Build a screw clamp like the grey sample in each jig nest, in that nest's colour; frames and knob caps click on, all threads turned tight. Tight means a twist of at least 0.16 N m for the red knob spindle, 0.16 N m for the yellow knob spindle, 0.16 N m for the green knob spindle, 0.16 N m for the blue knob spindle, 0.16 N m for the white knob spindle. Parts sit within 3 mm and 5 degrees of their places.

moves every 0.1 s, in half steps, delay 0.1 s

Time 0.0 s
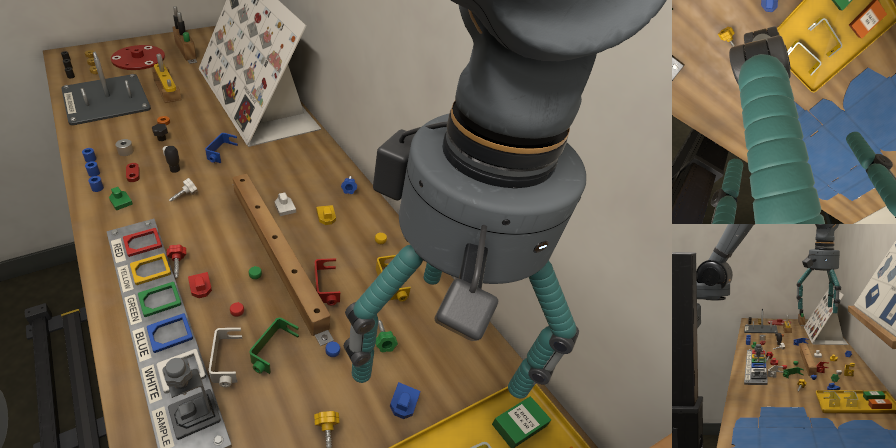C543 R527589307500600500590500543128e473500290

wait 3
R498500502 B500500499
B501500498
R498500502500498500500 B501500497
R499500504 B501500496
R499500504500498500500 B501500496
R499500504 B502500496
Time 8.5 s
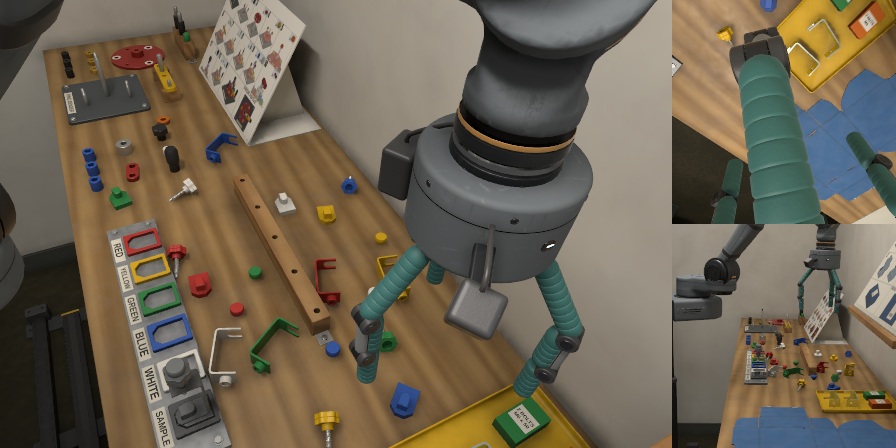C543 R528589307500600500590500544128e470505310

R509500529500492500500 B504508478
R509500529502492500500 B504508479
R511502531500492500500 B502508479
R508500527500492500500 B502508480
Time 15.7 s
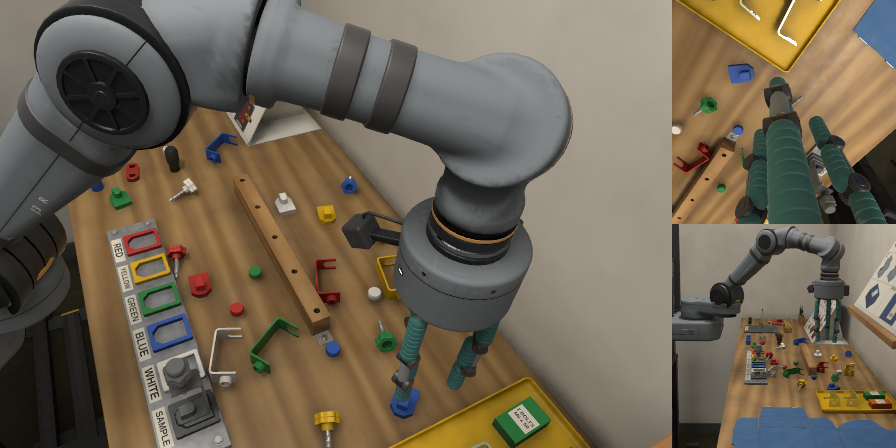C543 R530615317500600500506500400050e472535324

R504528526500606500500
R504534528498606500500
R504538528498604500500
R507546529500604498500
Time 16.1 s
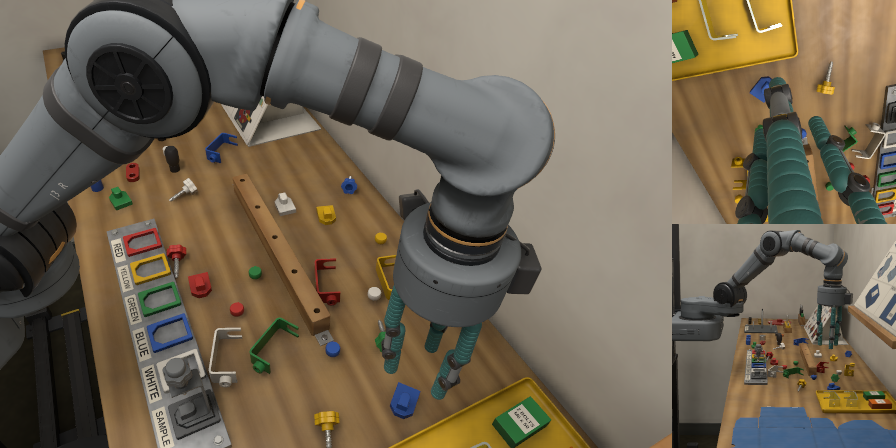C543 R531621322499600500442499419050e473536328

R506558527500602498500
R505574530500592498500
R505588530500576500500
R504590524500548500500
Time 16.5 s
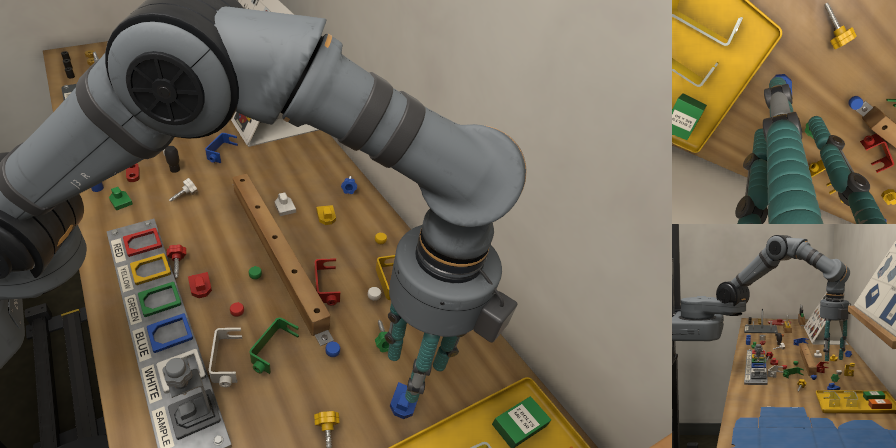C543 R532638329499600500401499483050e478542335

R503584516
R503564508500500498500
R500542502500494498500
R500520500500494498500
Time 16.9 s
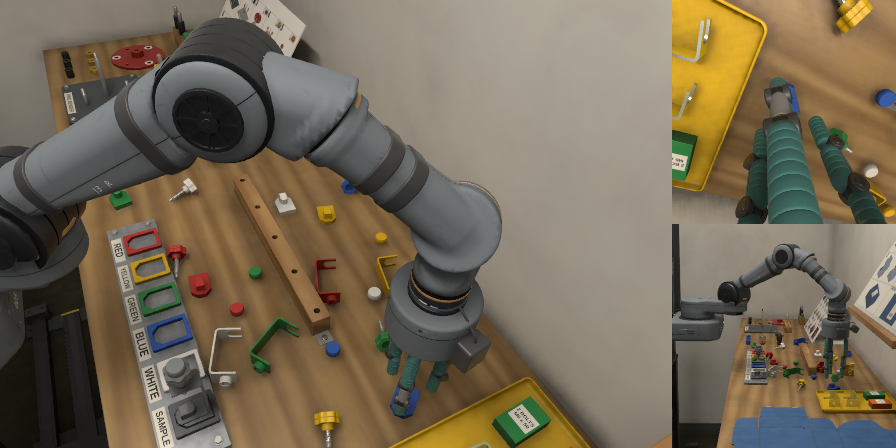C543 R533652331499600500401499490050e482548337

hold
hold
hold
R500510498
R500522498500500500479
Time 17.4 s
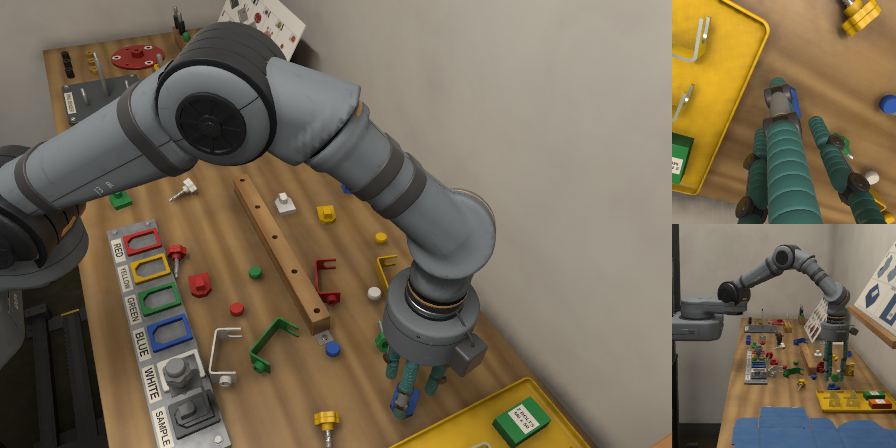C543 R533653331500600500401500488050e483548337

R500534498
R500538500
R500528500
R500514500
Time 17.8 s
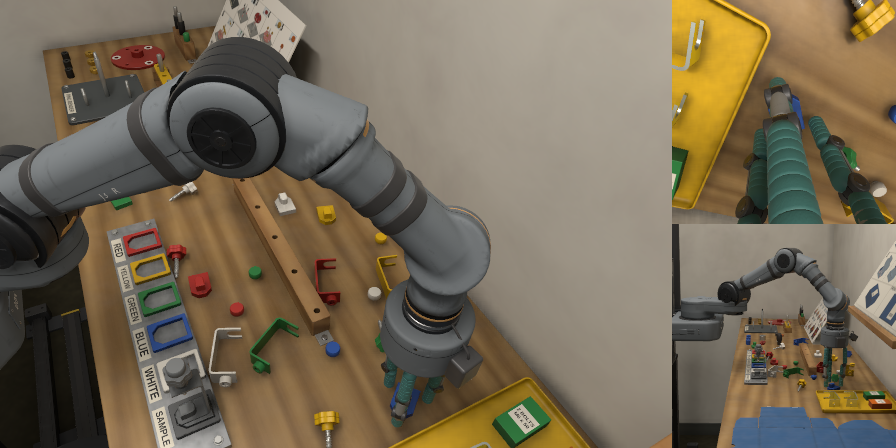C543 R532659331500600500401500488050e484552337

R500504500500500500460
R500502500500500500460
hold
hold
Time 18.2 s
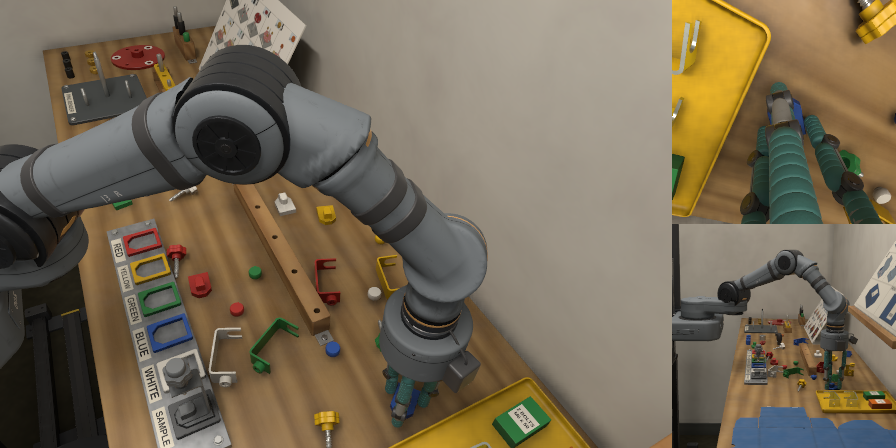C543 R532661331500600500401500488040e485553337

hold
R498498498
R492482501500504500500
R483466505500508500500
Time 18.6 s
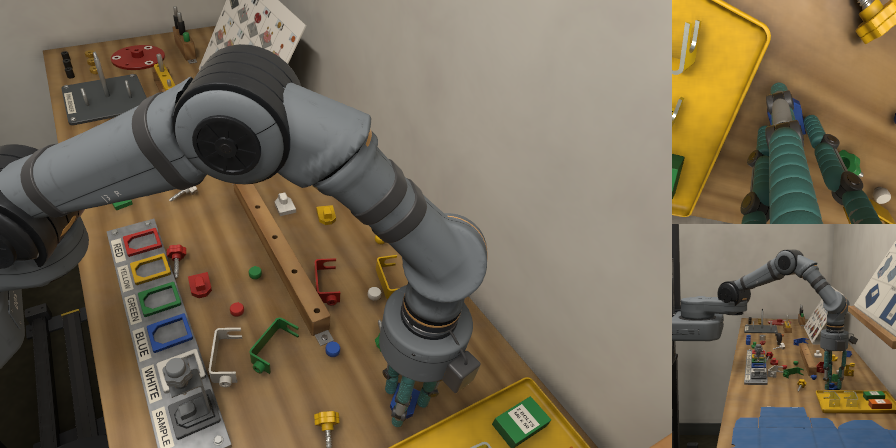C543 R532661331500600500401500489040e484551337

R452464514500518500500
R421470523500528500500
R401478528500532502500
R394484531498530502500e443442523
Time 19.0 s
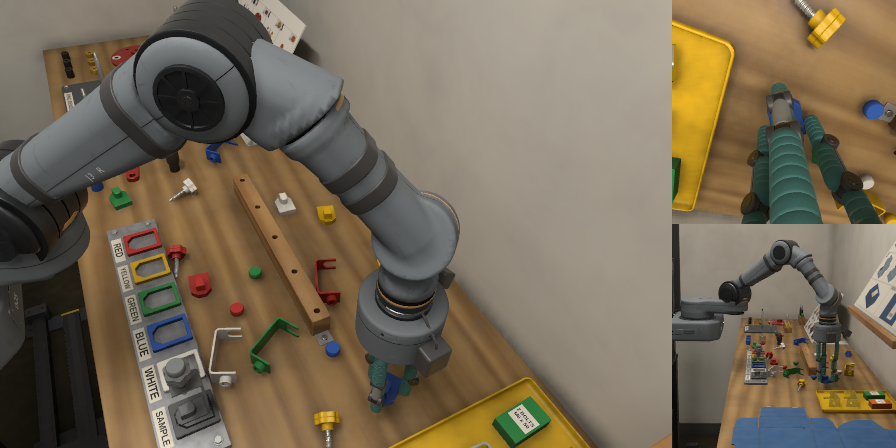C543 R520653334501600500400501505040e473539341

R392490532498528502500e441446524
R391490530501528504500e439454526
R389490530501528504500
R390492532500526502500
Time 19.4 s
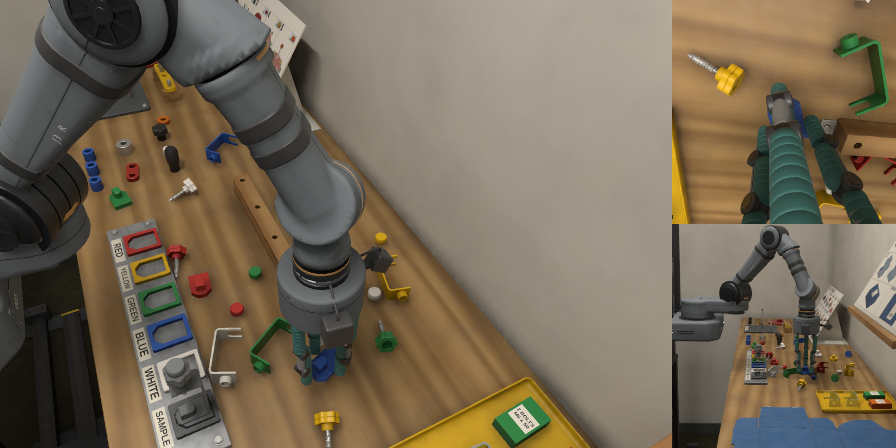C543 R500651340501600500403501523040e463530345

R392494532500524502500
R393494529501522504500
R403496526501518504500e437482534
R413496524498516502500e435490539
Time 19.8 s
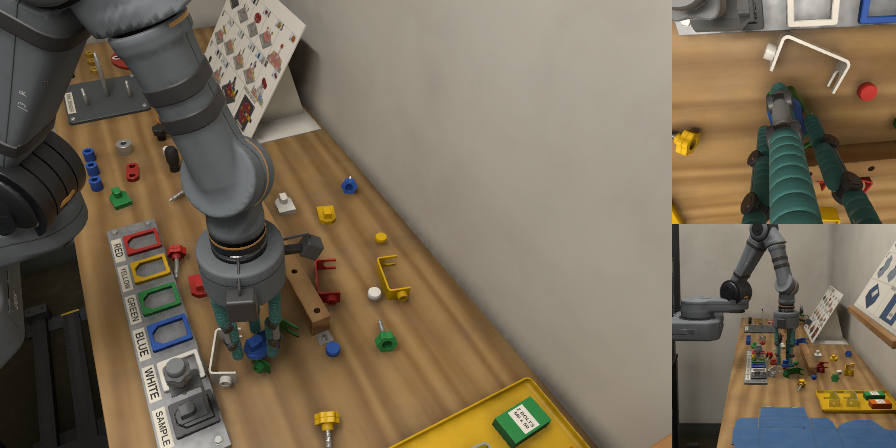C543 R476649347501600500409501541040e449523351

R415498526498514502500e432496541
R417498524498512502500e426500542
R415500524498512502500e423502539
R416506522498508502500e428506532
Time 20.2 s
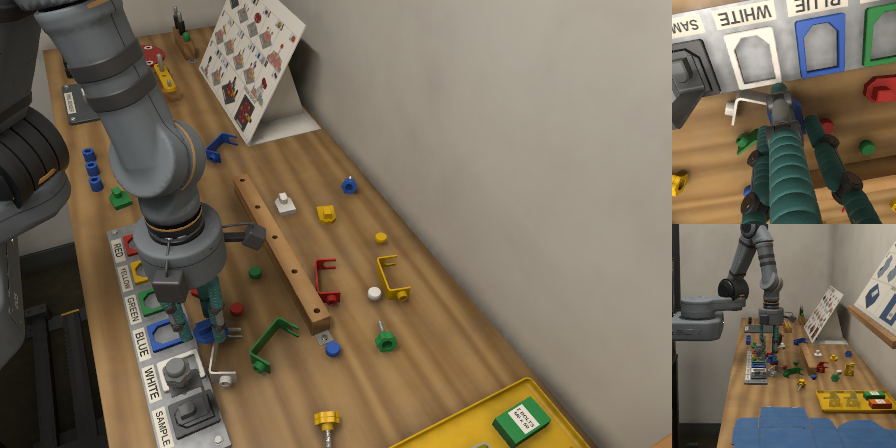C543 R456649353501600500415501552040e429521361

R422514521498504502500e439508522
R449522512e467516509
R481526505e496522501
R498520500e508516497
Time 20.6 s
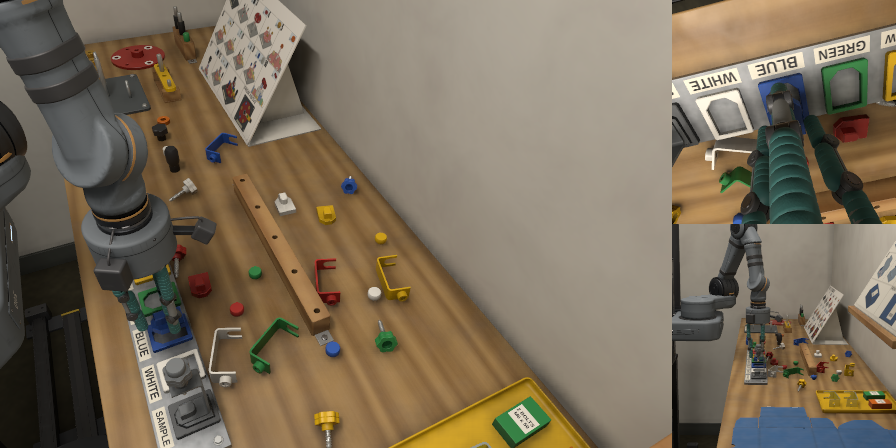C543 R442651357501600500416501555040e421523364

hold
hold
hold
R500502500
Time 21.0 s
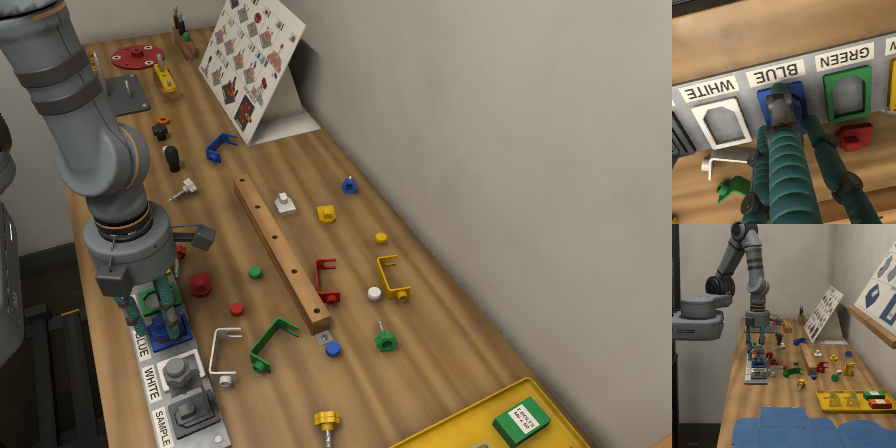C543 R442654357500600500416500555040e422525363

R502506500
R502510500500498500500
R500512500
R500510500e498508500
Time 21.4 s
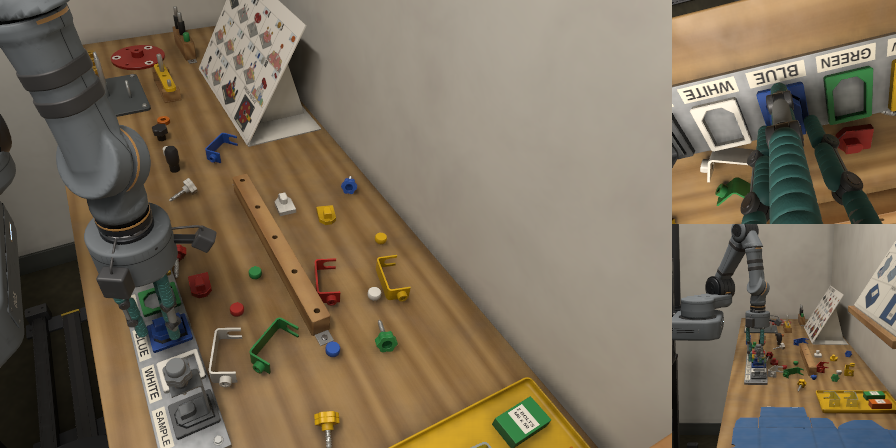C543 R442656357500600500416500554040e424526363

R500510500e498510500
R500510500e500510498
R500510500e506510497
R500510500e504506499
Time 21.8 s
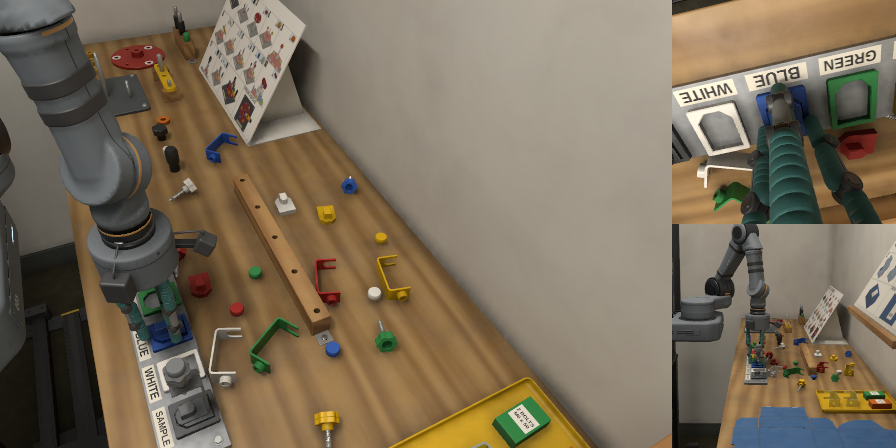C543 R442658357500600500416500554040e423528363

R500508500e498506500
R500500500e502500500
hold
hold
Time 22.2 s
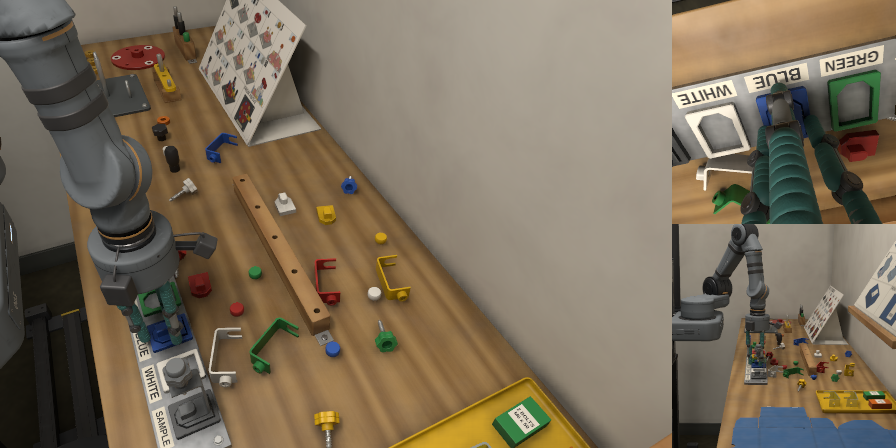C543 R442658357500600500416501554040e424528363

hold
hold
hold
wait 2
R500494500500498500500
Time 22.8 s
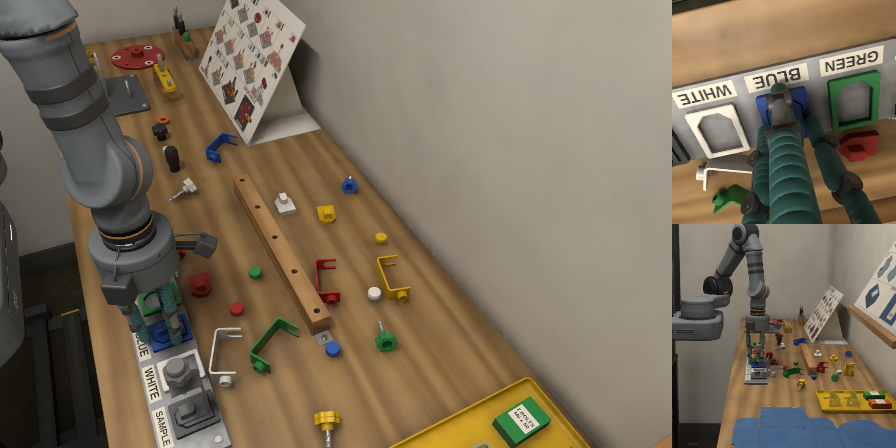C543 R442658357500600500416500554040e424528363

R500476502500492500500
R501460506500478500510e452480516
R505464519500446500500e447490521
R510474535500416500500
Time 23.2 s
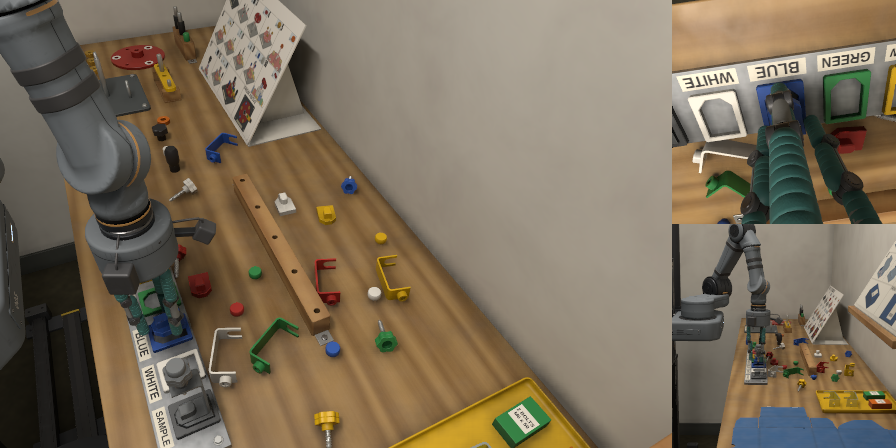C543 R443653358500600500409500542041e419526364

R516484546500402500500
R521490553500396502500
R522492559500394502500
R520494562500400500500
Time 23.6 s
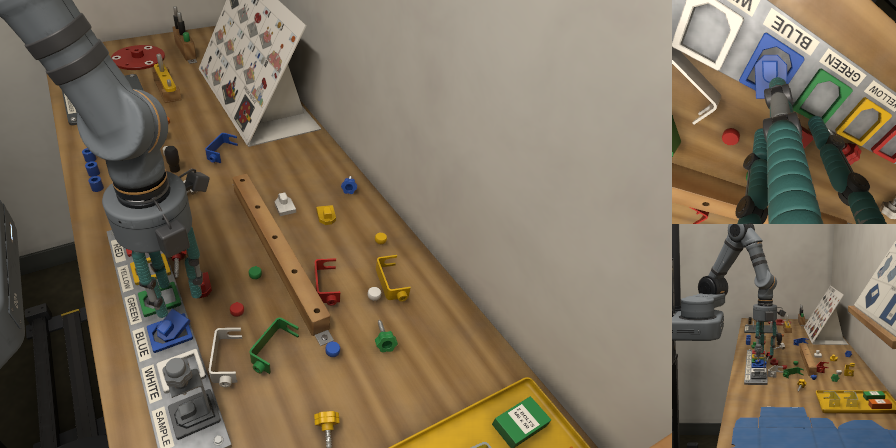C543 R446649368500600500405499470050e415525370

R520500562502414500500
R519506556502436500500
R512516535502468500500
R503520516
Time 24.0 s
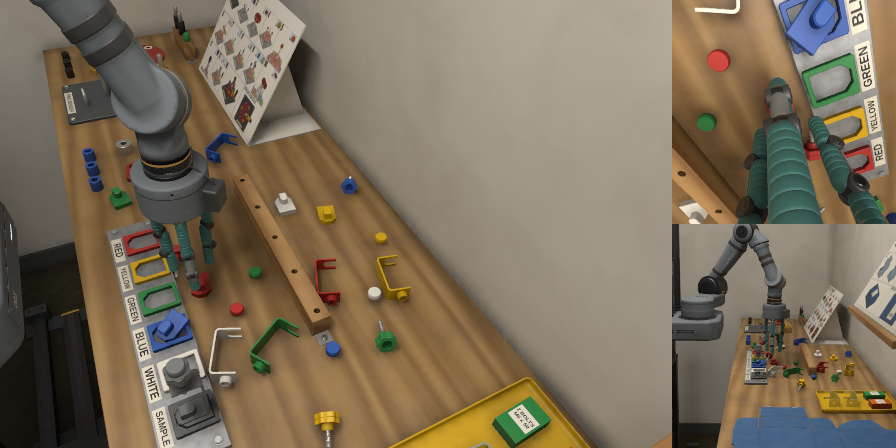C543 R450650381500600499436499423050e418527378

R501514504
hold
hold
R502510500
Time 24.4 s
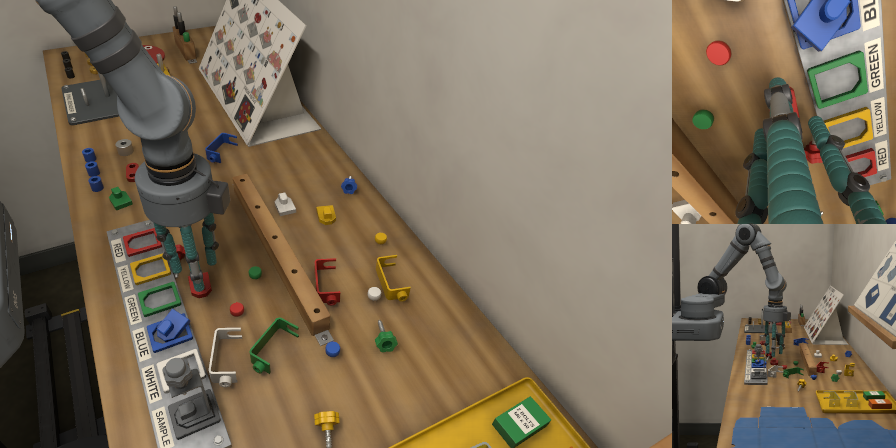C543 R450652381500600500436500423050e419528378

R504522499500502500479
R504534499
R502540500
R500530500
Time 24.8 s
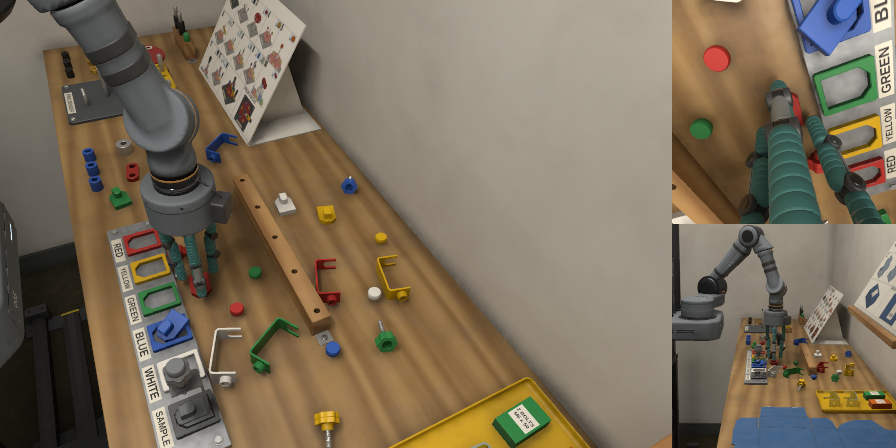C543 R451658381499600500436500424041e422531379

R500514500500500498463
Re492506499
hold
hold
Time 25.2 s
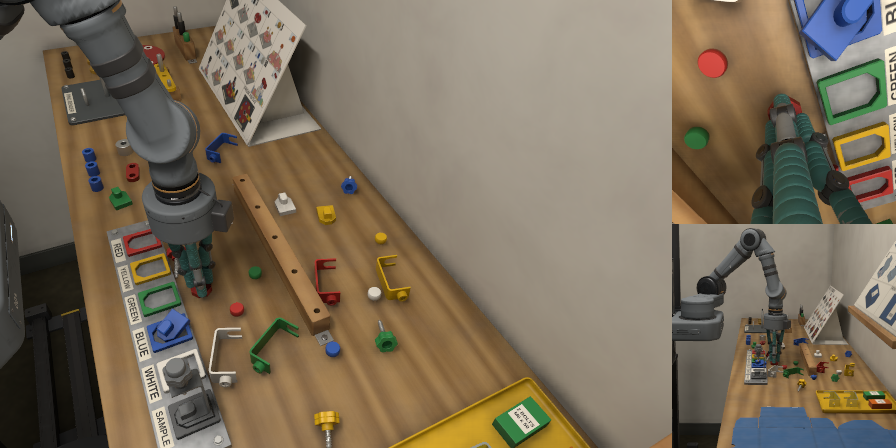C543 R451661381500600500436500424018e424534379

hold
hold
R498498500
R496482501500506500500
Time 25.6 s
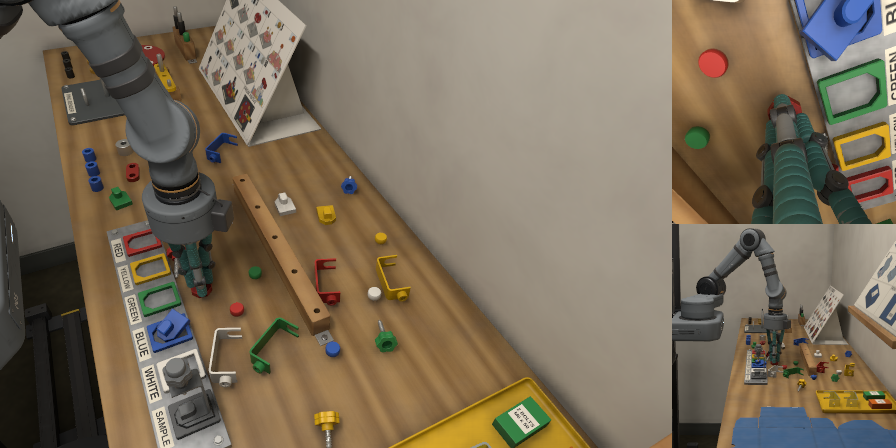C543 R451660381500600500436500423017e424534379

R492466503500518502500
R480464515500546502500
R464470526500572500500
R449476537500586500500
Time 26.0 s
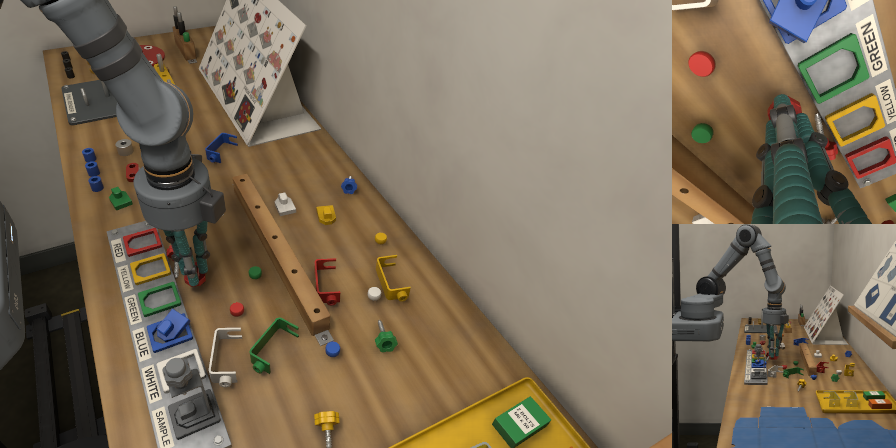C543 R448654383500600500419500441017e419530379

R440480542500590500500
R436484545500590500500
R433486547500588500500
R429488552502586502500
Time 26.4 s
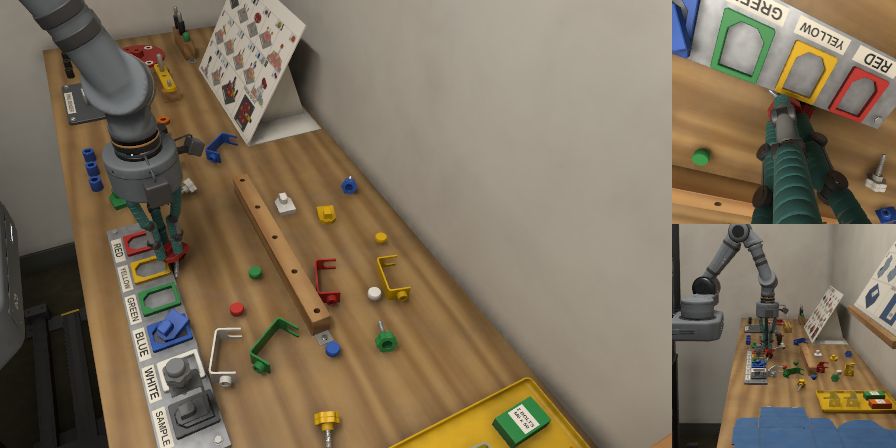C543 R433650394501600500401501512017e403525384

R427492552502578502500
R433504547500560502500
R443516537500536502500
R469524523500518502500
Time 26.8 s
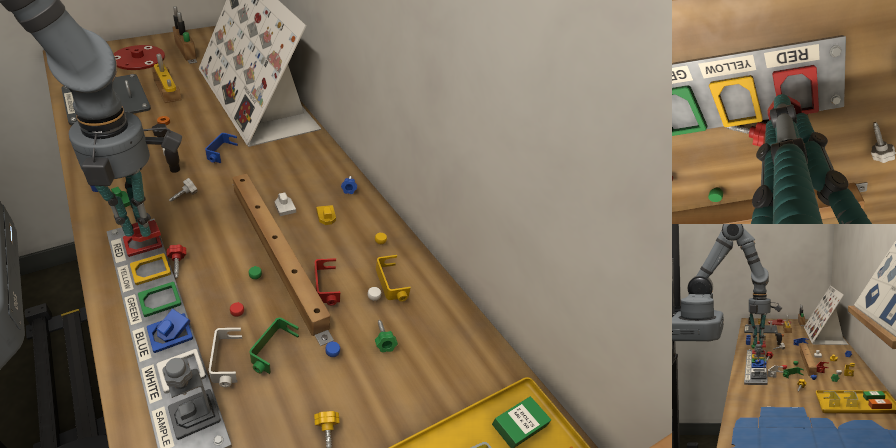C543 R420650403500600500414500551017e395524387

R491524508
R500516502502500500500
hold
hold
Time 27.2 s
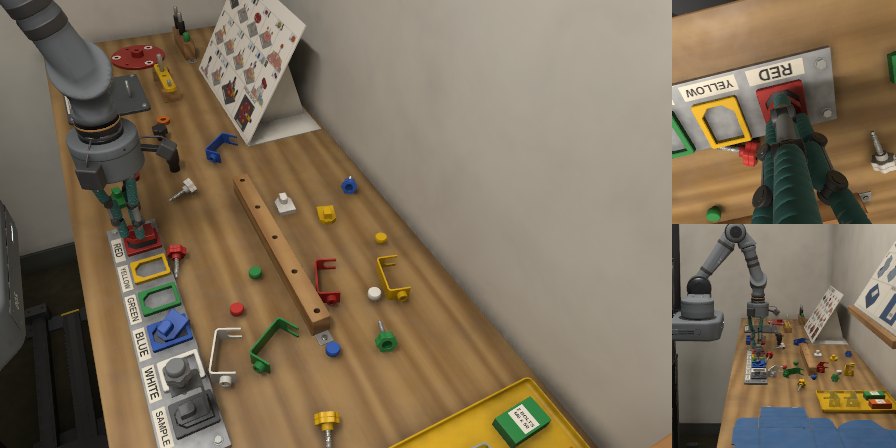C543 R418654405500600500416500555017e395527390

hold
hold
hold
R500502498
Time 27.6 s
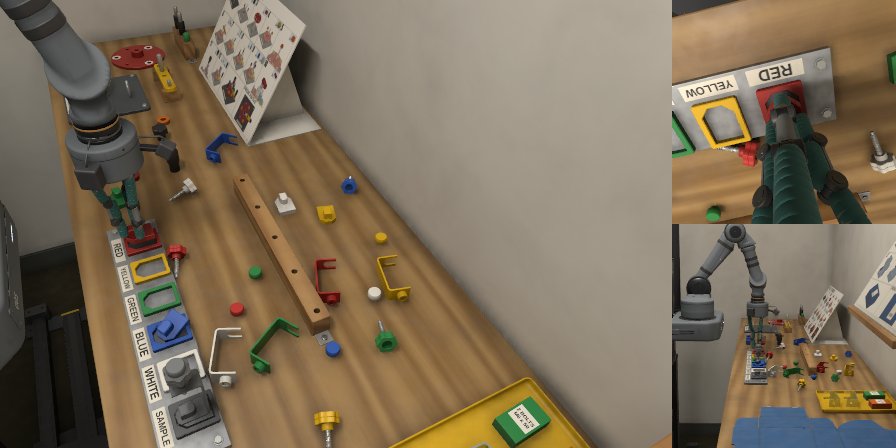C543 R418654405500600500416500555017e395527390

R500508498500498500500
R500512498500496500500
R500512500
R502510500500498500500
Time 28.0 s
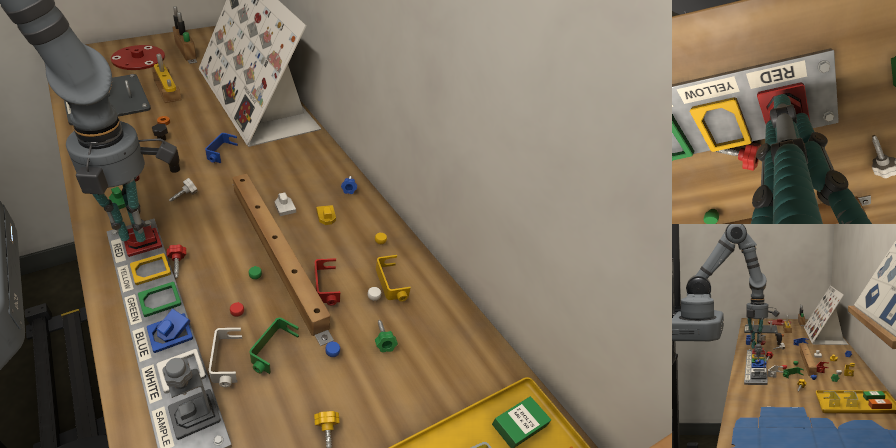C543 R418656405500600500415500553017e397528391

R500510500
R500510500
R500498500
hold
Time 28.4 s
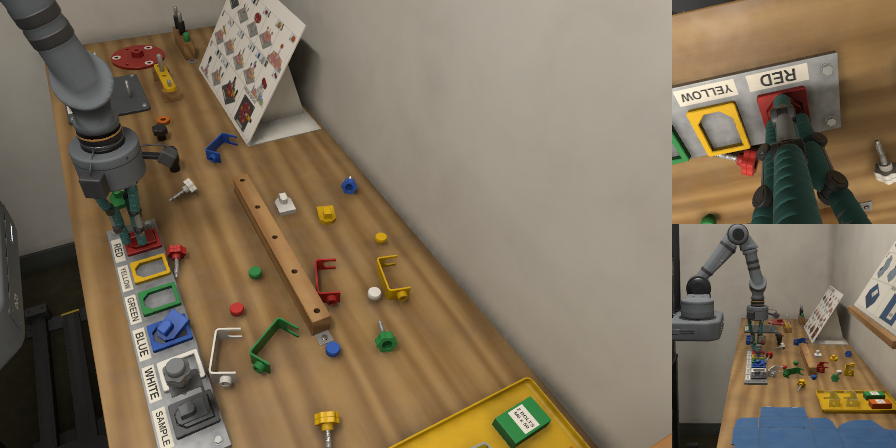C543 R418658405500600500415500553017e398529392

hold
hold
hold
hold
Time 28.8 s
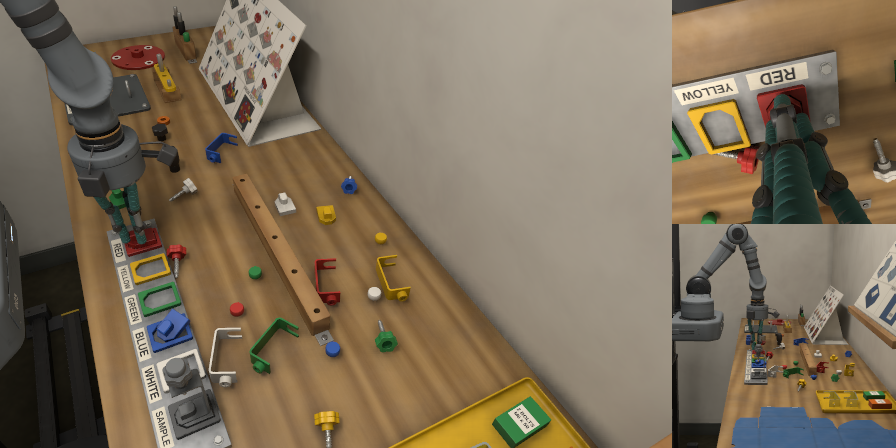C543 R418657405500600500415500553017e398528392

hold
R500502500
R502502498500498500500
R502502500500502500500
R502502502500506500500
R500502502500502500500
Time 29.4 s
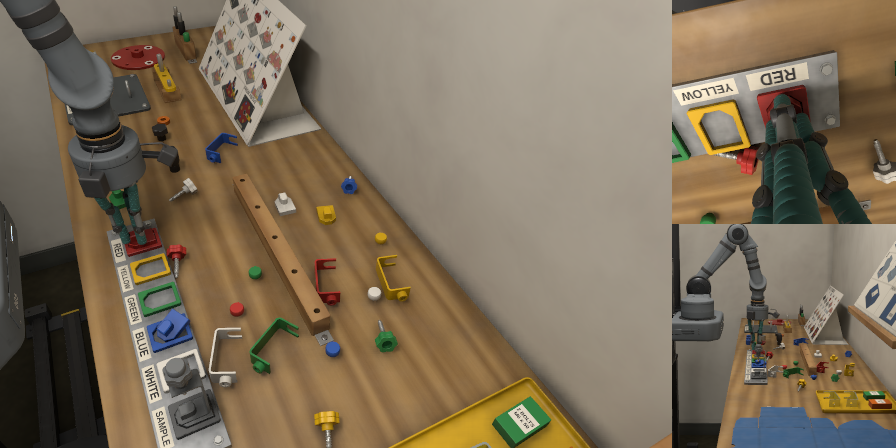C543 R418657405500600500416500554017e398529392

R498500500500496500500
R500500498500498500500
R502500498500504500500
R500500500
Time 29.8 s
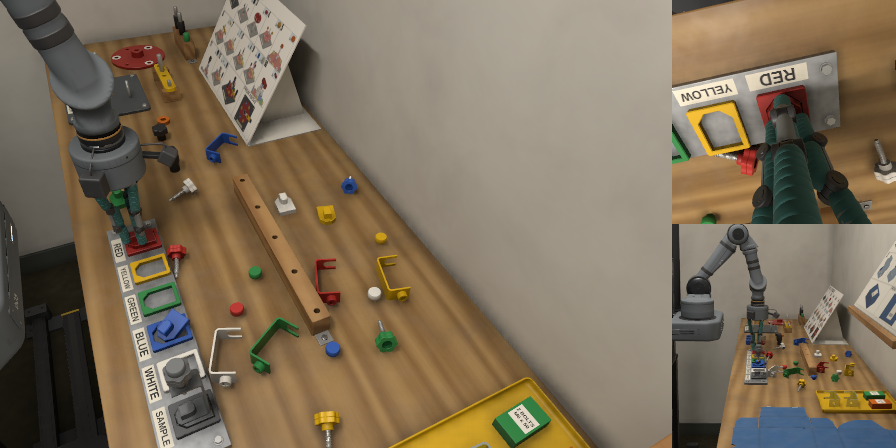C543 R418657405500600500415500553017e398529392

R500502502500500500500
hold
R500504500500498500500
R500506498
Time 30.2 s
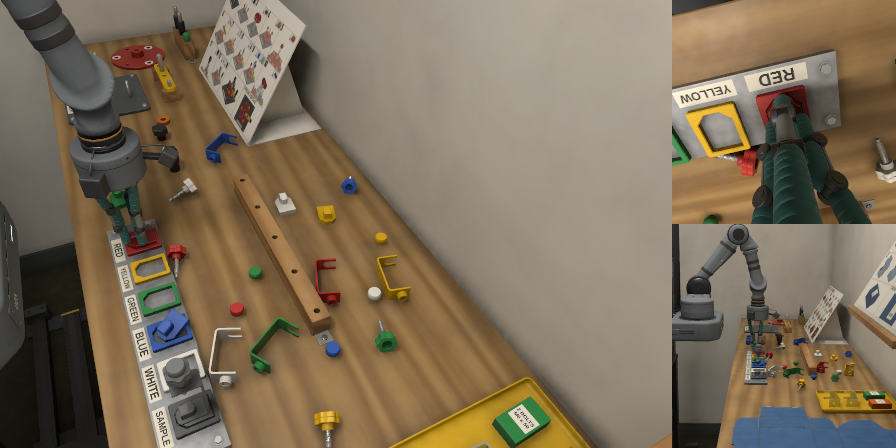C543 R418658405500600500416500554017e399529392

R500508498
R500508500
R500510500
R500500500
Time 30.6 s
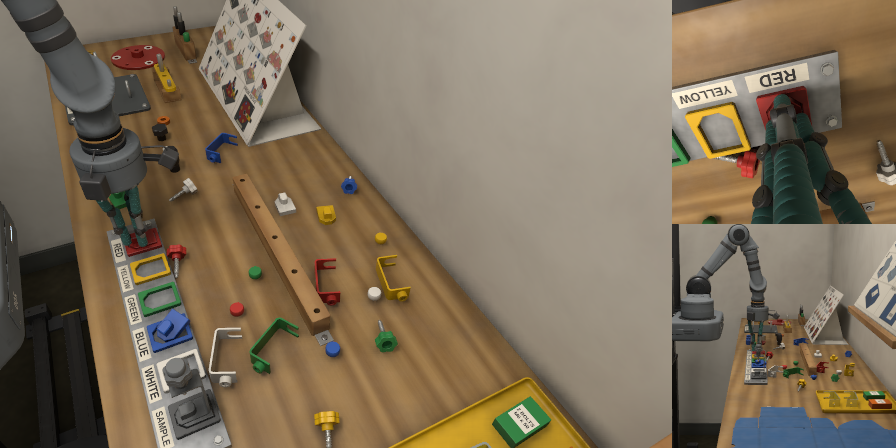C543 R418658405500600500416500554017e399530393

hold
hold
hold
hold
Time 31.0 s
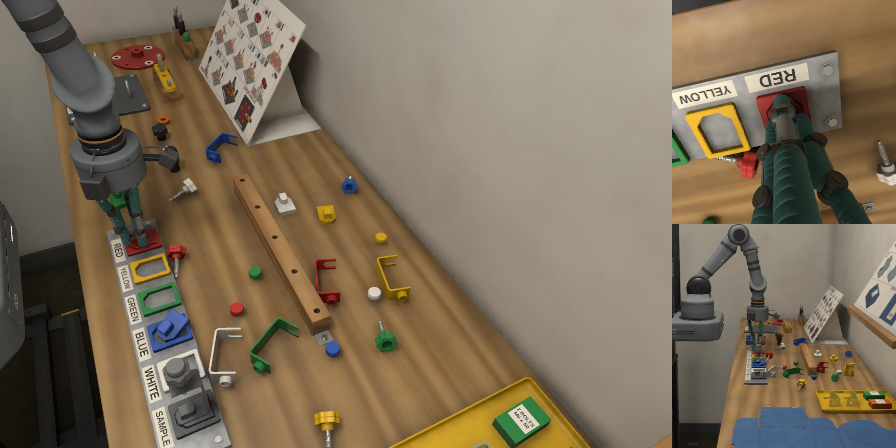C543 R418658405500600500416500554017e399530392

hold
R500500500500500500512
hold
hold
hold
